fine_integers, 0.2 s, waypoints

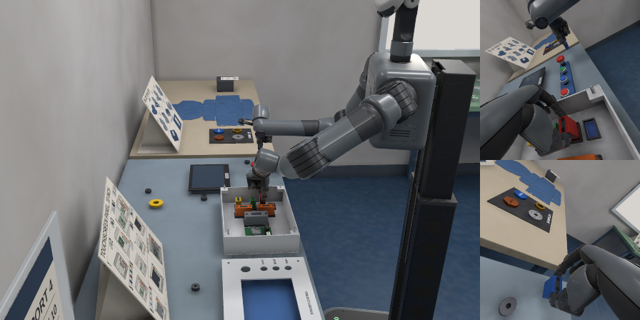R 519 -475 62, 1 0 -100, -13 -99 0, 13, tips 16 26 123, 25 66 124, 6 45 63, -14 42 56. L 473 -37 59, -6 -5 -100, -50 87 -2, 13, tips 17 -25 123, 25 -66 125, 6 -45 64, -14 -43 56. Base. Camera 309 1587 928, 13 -90 -41, -99 -15 1
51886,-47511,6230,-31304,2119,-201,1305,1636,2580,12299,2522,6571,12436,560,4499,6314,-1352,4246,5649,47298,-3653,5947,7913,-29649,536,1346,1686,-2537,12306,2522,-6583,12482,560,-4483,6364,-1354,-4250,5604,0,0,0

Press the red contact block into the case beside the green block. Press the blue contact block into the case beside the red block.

51886,-47537,6220,-31301,2120,-200,28,1982,4368,11805,2426,4911,11897,560,4449,6348,-1333,4171,5713,47355,-3589,5433,7908,-29559,659,0,1914,-4130,11909,2424,-5111,11993,560,-4491,6365,-1341,-4237,5623,1,0,3
